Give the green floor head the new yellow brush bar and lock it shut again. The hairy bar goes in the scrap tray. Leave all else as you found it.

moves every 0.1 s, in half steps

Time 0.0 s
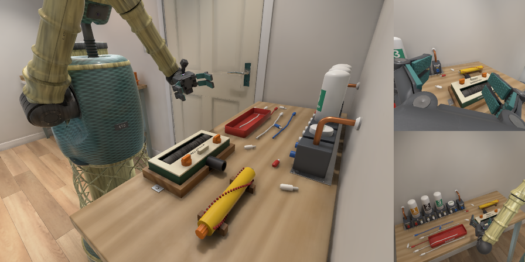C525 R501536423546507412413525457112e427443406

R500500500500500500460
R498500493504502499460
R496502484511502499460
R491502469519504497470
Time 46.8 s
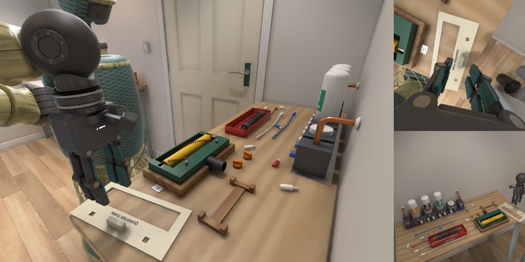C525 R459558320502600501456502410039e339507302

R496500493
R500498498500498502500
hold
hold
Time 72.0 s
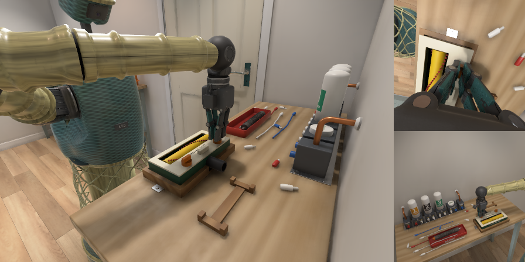C525 R516564386500600500577500436009e415505319

R502504500500518500500
hold
hold
R504504501500506498540
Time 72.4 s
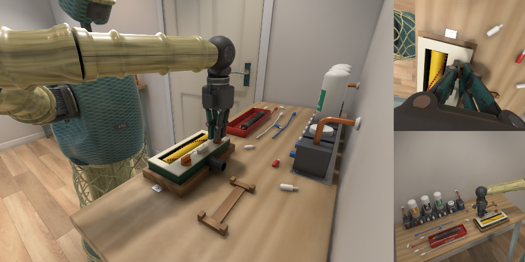C525 R516564386500600500576500435010e415504320

R504504501500506500540
R502504500500506500540
R500498500500504500532
hold
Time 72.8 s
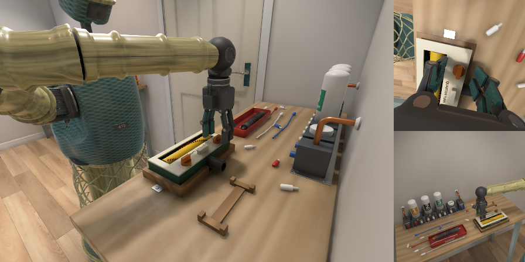C525 R516565386500600500574500433060e415504320

hold
R500494500
R500476502
R491454504497500495530
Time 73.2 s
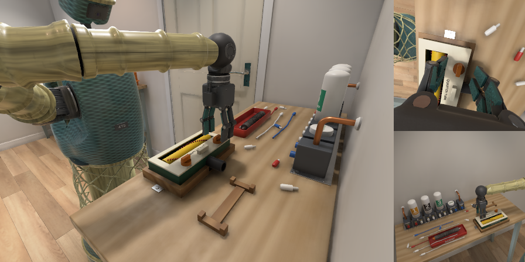C525 R516561386500600500574500432063e415503320

R475432508495500486500
R456418512495500478500e437460486
R441416512493500469500e419460480
R436424515492500467500e410462480
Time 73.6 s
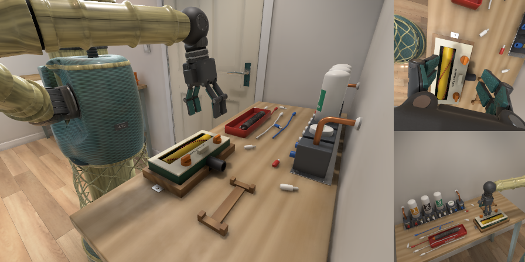C525 R506545388518598495572483433090e403495318

R436428517492500467500e411464484
R445438515493500471500
R460454511495500480500
R478474507499500489500
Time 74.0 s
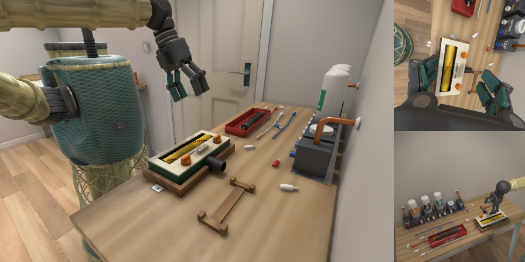C525 R495533391537593491567467434090e387488315

R493490502
R498498500500500500500
hold
hold
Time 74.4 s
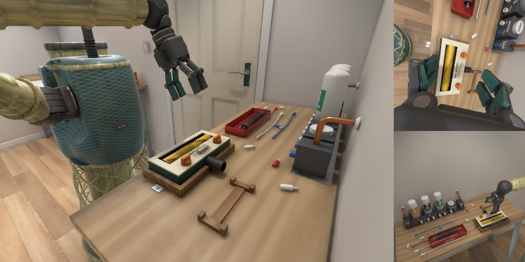C525 R495532391537592491567466434090e385487315

hold
hold
hold
hold
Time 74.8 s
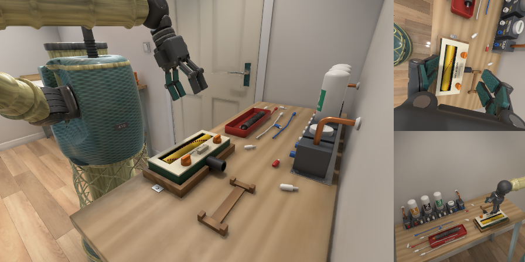C525 R495532391537592491567466434090e385487315

hold
hold
hold
hold
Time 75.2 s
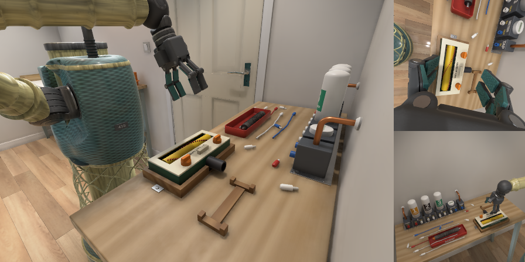C525 R495532391537592491567466434090e385487315

hold
hold
hold
hold
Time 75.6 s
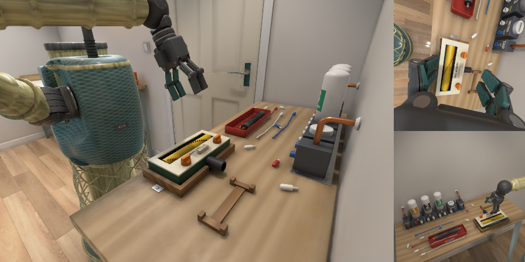C525 R495532391537592491567466434090e385487315

done
